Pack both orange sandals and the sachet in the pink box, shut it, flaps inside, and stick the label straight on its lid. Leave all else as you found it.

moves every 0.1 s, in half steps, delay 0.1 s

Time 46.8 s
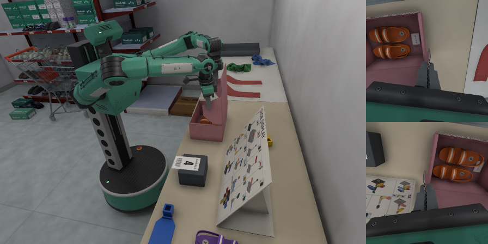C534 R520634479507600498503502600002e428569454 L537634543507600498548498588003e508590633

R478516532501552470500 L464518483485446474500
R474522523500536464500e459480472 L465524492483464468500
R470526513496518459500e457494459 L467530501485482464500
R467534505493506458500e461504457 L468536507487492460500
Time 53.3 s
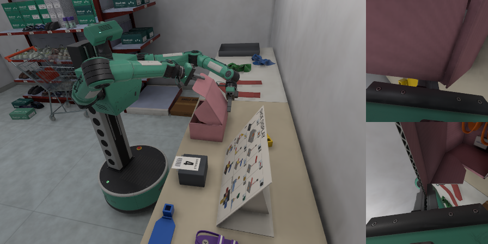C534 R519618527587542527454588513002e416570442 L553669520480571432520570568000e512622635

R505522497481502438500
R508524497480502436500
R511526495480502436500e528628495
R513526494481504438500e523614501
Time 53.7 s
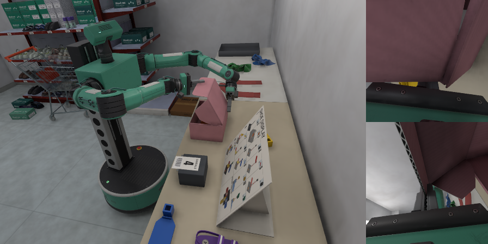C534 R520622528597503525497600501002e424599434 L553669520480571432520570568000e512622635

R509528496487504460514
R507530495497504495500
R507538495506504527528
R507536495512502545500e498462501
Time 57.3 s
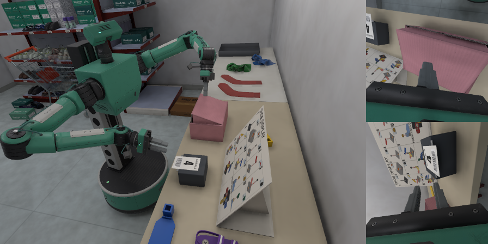C534 R469656433595527481474596507028e334616411 L519638515489591460525542587000e508588630

hold
R502498503
hold
hold
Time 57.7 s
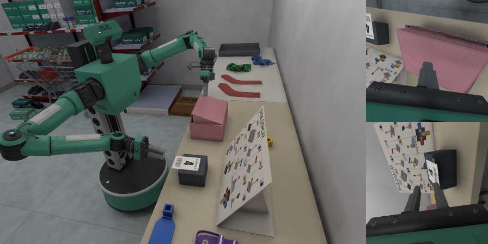C534 R468657427595524478477597506028e331617411 L520638515488591459525542587000e508588630

hold
R502496506 L501498504
hold
hold
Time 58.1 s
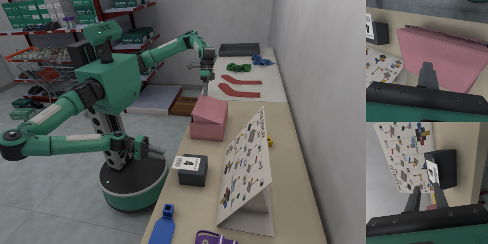C534 R468657428595524478477597506028e331617411 L520638515488591459525542587000e508588630

R499498503
hold
R501502502 L495506503
R507528500 L485540506
R518552498 L477572509
R529546497 L478574508
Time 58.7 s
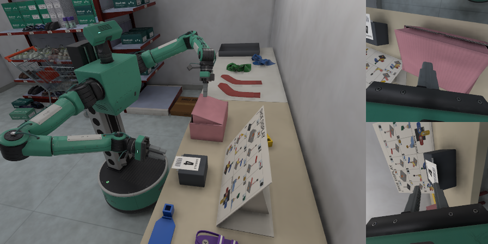C534 R469660427595524478477597506028e333617411 L518641516489591459525542587000e509590631

R537526494 L483554507e504516502
R534512493 L487540506
R530506494 L493534505
R520502498 L495538503
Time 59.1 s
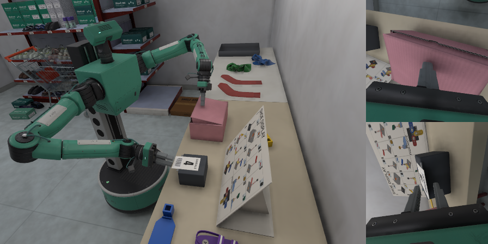C534 R476667426595524478477597506028e343618409 L515654517489591459525542587000e510594632

R513502498498500501472 L498538504
R506500501 L498524504
hold
hold
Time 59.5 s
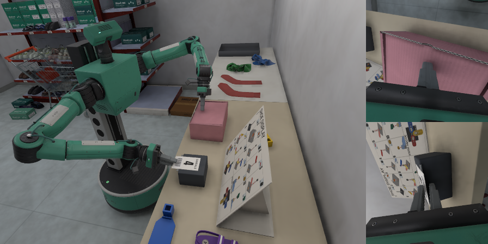C534 R480668425595524478477597505004e346618408 L514661517488591459525542587000e511598632

R497504502
R495474503e494482502 Le501500497
R491438504e478470503
R472402509e450470508
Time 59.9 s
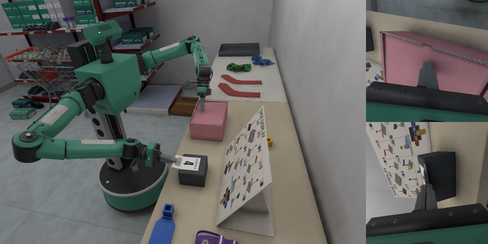C534 R480665425595523478477597506000e346617408 L514661517488591459525542587000e510597632

R457396512e436480513
R469432512e461490510 L498500501
R489476505
hold
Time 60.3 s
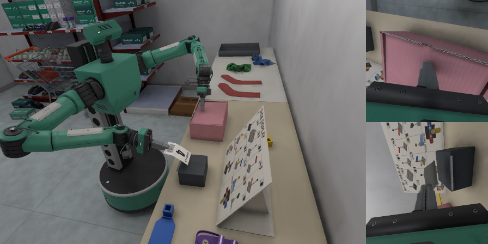C534 R473647427594524478476597505000e335613410 L514661517489591459525542587000e511597632

hold
hold
hold
R524486542 L499482503
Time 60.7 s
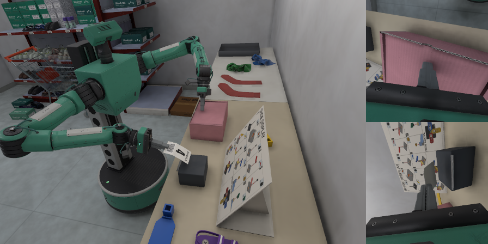C534 R473647427594525478476597505000e335613410 L514661517488591459525542587000e510597632

R549474585501502497500 L502464503
R559470607e626460489 L513456505
R556470607500502500500e629456497 L521462510
R554470604e631458507 L530472511
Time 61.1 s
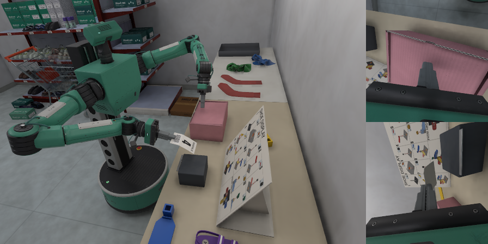C534 R481643440594524477477597506000e351608408 L516656517488591459525542587000e510596632

R555474605500502500500e638462517 L537482516
R554478606e637468527 L540486516
R552484607e634474536 L540486516
R549494610500502500500e637482547 L539486514
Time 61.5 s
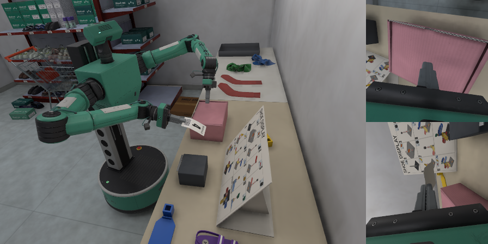C534 R493638462594524476477597506000e379600411 L523651520488591459525542587000e510595634

R544502610e633488556 L539486514
R540510611502502499500e629498564 L541486513
R540514611e623506573 L541486513
R540516611500502500500e616512581 L540488512
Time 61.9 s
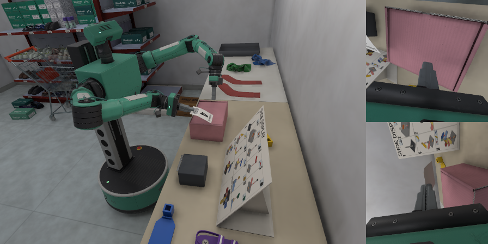C534 R503638485594524475477597506000e407597423 L532649523488591459525542587000e510596634

R539518609e606514587 L536490507
R535524600500502500500e592522580 L525498490
R529536584e575532574 L511508473
R515552550e548542545 L497516463
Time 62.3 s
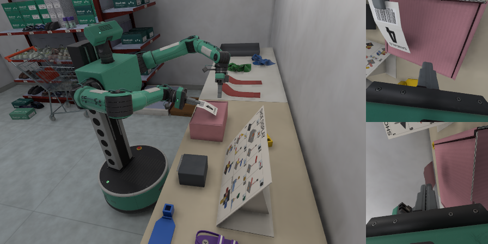C534 R512643508593524473477597506000e430599441 L540647523488591459525543587000e510596632

R502560518e524544520 L486518461
R497550499e510534508 L480516460
R496534501 L478518461
R497518499 L482518464
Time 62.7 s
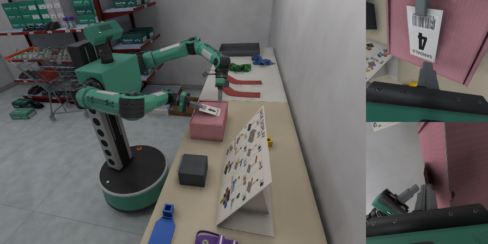C534 R515655515593524473477597507000e438607448 L538651515488591459525542587000e511598625

R499510498 L482518466
R499504498 L484526480e502508479
L488532494
L494530502
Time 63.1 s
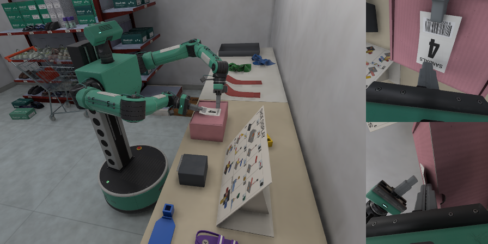C534 R515658515593524473477597507000e438609448 L535656509488591459525542587000e512599620

L497522502
L497512499
hold
L497508499
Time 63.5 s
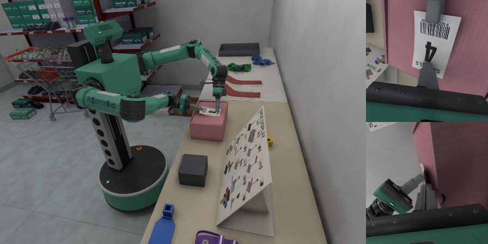C534 R515658515593524473477597507000e438609448 L535660509489590459525543587000e512601620

hold
hold
hold
R498498497
hold
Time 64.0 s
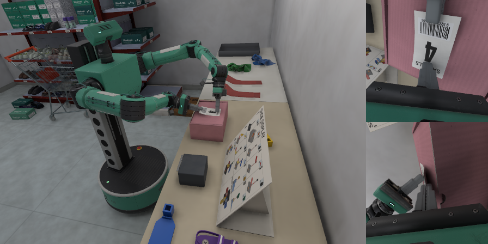C534 R515658515593524473477597507000e438609448 L535660509489590459525543587000e512601620

R498500497
hold
hold
hold
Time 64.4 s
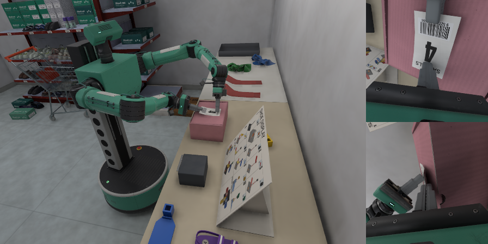C534 R515658515593524474477597507000e438610447 L535660509489590459525543587000e512601620

R498498497500502500510
R493496497 L497506499
R473492504
R448486506500502500518 L497504502
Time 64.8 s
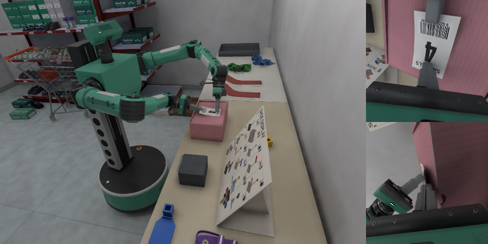C534 R514657515593524473477597507000e438610447 L534660509488590459525543587000e512601620

R427478482e475482471 L498496504
R424470446500500500529e445470438 L488486503
R443464413e420466419 L458484509
R463462400500500500511e407468421 L438492516
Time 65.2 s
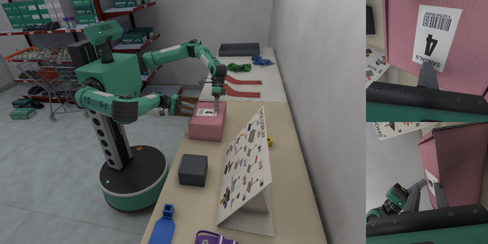C534 R501653508593524473477597507029e432606441 L532659510488591459525543587000e512600621

R476462398e397470420 L451510514
R480464404e398476432 L479520505
R487478439 L496516501
R494492477 L498504501
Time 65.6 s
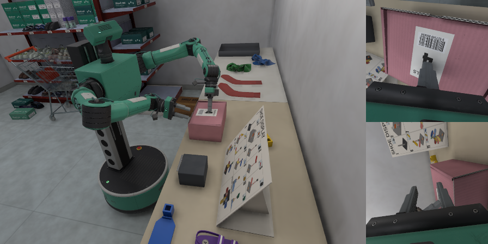C534 R496646487593524473477597507040e411599424 L524661512489591459525542587000e511599625

L497494502
L491484504
L464484510e496486512
L441492516e495482518
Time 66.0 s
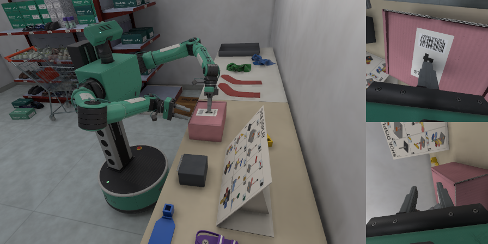C534 R496645486593524473477597507040e407599422 L523659512488591459525542587000e511599626

L454508514
L478520508
L494518502
L498502501
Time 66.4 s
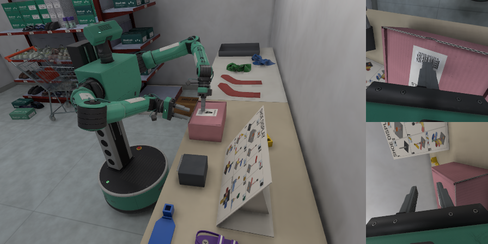C534 R496645486593524473477597507040e407599422 L515661515489591459525542587000e511597629

L498480501
L502456506500500500513
L509440530500500500500
L515440560500500500521e487480552
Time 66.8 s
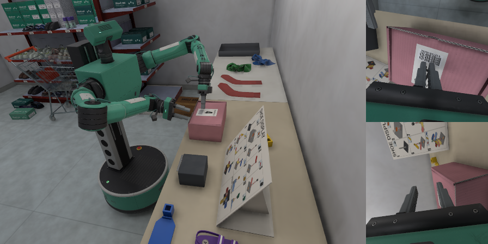C534 R496645486593524473477597507040e407599422 L516655516489591459525542587013e510596630

L518446575e484484565
L519446577500500500513e484492565
L519446577e483496563
L517450571e481492554
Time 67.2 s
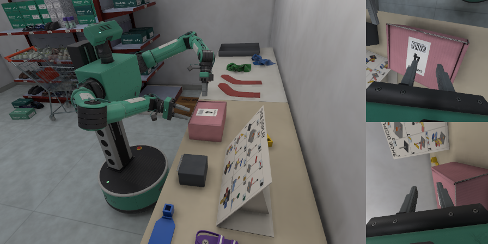C534 R496645486593524473477597507040e407599422 L520643531489591459525542587040e507592643

L511470544
L502488513
hold
hold
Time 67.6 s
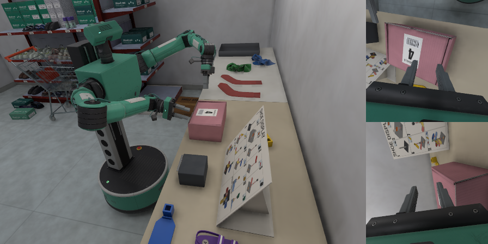C534 R496645486593524473477597507040e407599422 L522638539488591459525542587040e504591652

hold
L497498502
R497498502
hold
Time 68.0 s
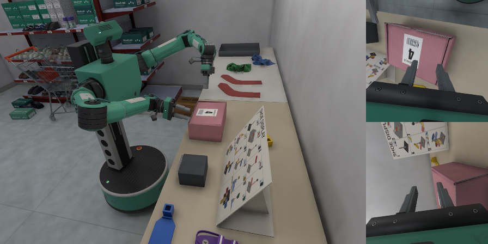C534 R496645486593524473477597507040e407599422 L522638539488591459525542587040e504591652

R498498501
hold
hold
hold
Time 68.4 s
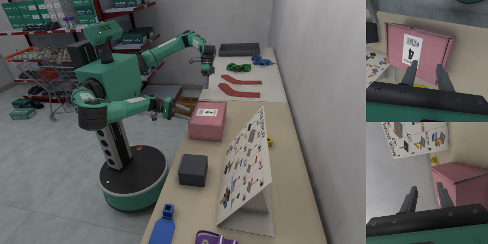C534 R496645486593524473477597507040e407599422 L522638539488591459525542587040e504591652

hold
hold
hold
hold
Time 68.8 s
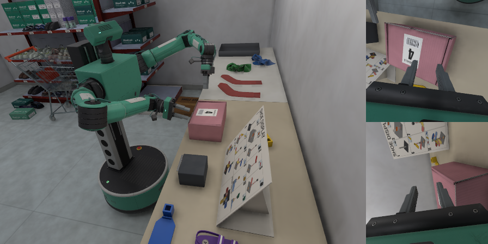C534 R496645486593524473477597507040e407599422 L522638539488591459525542587040e504591652

done
